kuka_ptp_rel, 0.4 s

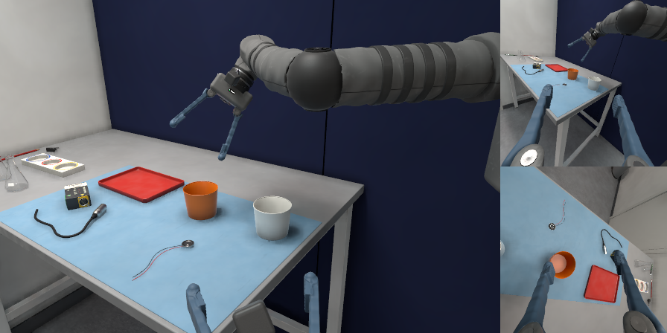R joints 88 -23 86 93 -3 -128 60, 663 -341 206, 53 37 -76, 80 6 59, 124. L joints 1 31 1 115 -94 78 -84, 455 137 167, 27 -96 -8, -96 -27 2, 124. Camera 399 485 464, 15 -92 -36, -99 -16 -1

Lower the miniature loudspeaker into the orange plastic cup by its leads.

R: PTP_REL {A1 -12.27, A2 -0.29, A3 -19.99, A4 -12.96, A5 11.76, A6 -6.35, A7 4.22}
